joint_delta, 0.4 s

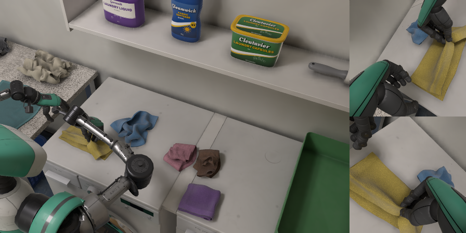R joints 99 22 -78 104 61 -95 76, 504 26 906, -17 0 -98, 98 2 -17, 0, tips 16 37 125, 22 50 126, 5 48 125, -13 47 122, -27 49 109. L joints 93 72 -69 118 87 -62 8, 520 199 936, 4 -3 -100, -79 62 -5, 42, tips 15 -18 124, 21 -75 126, 4 -75 125, -12 -76 122, -27 -78 109. Torso joints 162. Base. Camera -224 -719 2066, 62 30 -72, 44 -90 0

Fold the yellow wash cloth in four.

R499507502514498501502500t503531485i498484492m500495496r500505501l498505501 L500500500500500500500501t500500500i500500500m500500500r500500500l500500500 B500500500
